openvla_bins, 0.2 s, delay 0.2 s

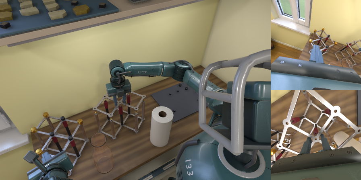R -77 61 958, 1 73 68, 95 -23 22, 32. L -294 221 628, -54 -11 84, 78 -44 44, 0. Base. Camera 906, -1 -73 -69

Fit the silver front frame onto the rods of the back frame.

128 130 130 129 127 127 51 128 128 128 128 128 128 0 128 128 128
